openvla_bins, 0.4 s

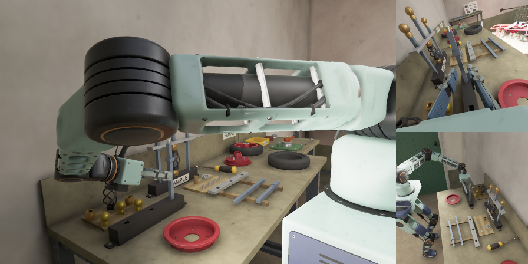R -111 128 765, 55 21 81, 82 7 -57, 29. Base. Camera 369, -3 -99 -15

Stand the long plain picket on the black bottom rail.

156 128 107 92 126 153 54 128 128 128
